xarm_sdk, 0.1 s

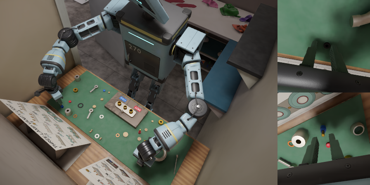R 574 -300 91, 0 0 -100, -22 -98 0, 24. L 556 351 54, 0 0 -100, 1 100 0, 29. Base. Camera 805 412 1058, -51 -28 -81, -57 82 7
right.set_servo_cartesian([574.0, -299.9, 91.0, 179.8, -0.2, -12.5])
right.set_gripper_position(186)
left.set_servo_cartesian([555.9, 350.7, 54.0, -179.8, 0.0, 179.5])
left.set_gripper_position(223)
base.move(0.0, 0.0, 0.0)

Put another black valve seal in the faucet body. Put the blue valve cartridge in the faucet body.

right.set_servo_cartesian([574.0, -299.7, 90.7, 179.8, -0.2, -12.6])
left.set_servo_cartesian([564.3, 360.2, 43.6, -180.0, 0.3, 179.5])
base.move(0.0, 0.1, 0.0)
